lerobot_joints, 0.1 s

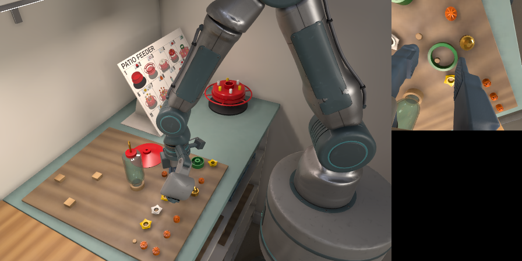R joints -23 23 130 3 28 -25, 391 161 39, -3 2 -100, -71 70 3, 63. Torso joints 180. Base. Camera 64 645 694, 39 -69 -61, -88 -48 -1
{"j1.pos": -23.0, "j2.pos": 22.8, "j3.pos": 130.3, "j4.pos": 3.4, "j5.pos": 28.0, "j6.pos": -25.5, "grip.pos": 70, "t1.pos": 179.8, "forward.pos": 0.0, "left.pos": 0.0, "turn_left.pos": 0.0}

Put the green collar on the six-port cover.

{"j1.pos": -23.0, "j2.pos": 24.3, "j3.pos": 131.2, "j4.pos": 5.0, "j5.pos": 25.3, "j6.pos": -27.0, "grip.pos": 70, "t1.pos": 179.8, "forward.pos": 0.1, "left.pos": 0.0, "turn_left.pos": 0.0}
